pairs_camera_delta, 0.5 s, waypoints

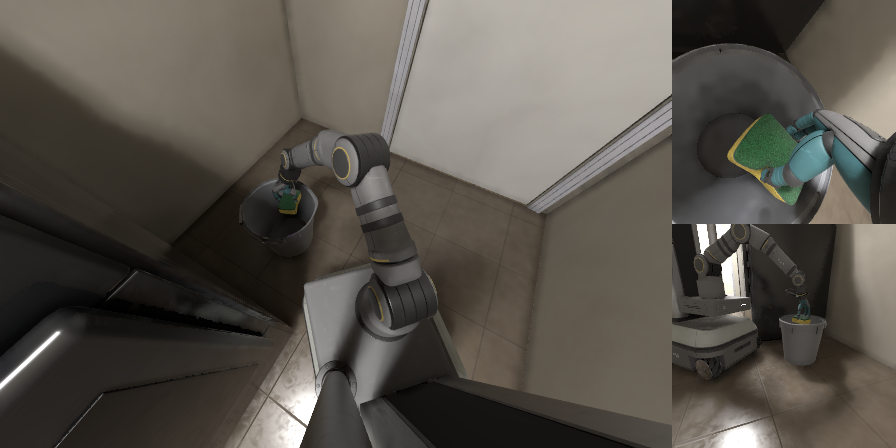R -180 -91 846, 25 50 83, -95 -3 31, 40, tips 13 10 105, 17 62 106, 3 64 106. Camera 968, 0 -49 -87

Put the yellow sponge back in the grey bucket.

position x=-37 y=+76 z=+110 rotation rx=+0.6 ry=+8.4 rz=+11.1 grip=-15 thumb thumb_x=+0 thumb_y=+9 thumb_z=-1 index index_x=+0 index_y=-4 index_z=-1 middle middle_x=+0 middle_y=-4 middle_z=-1
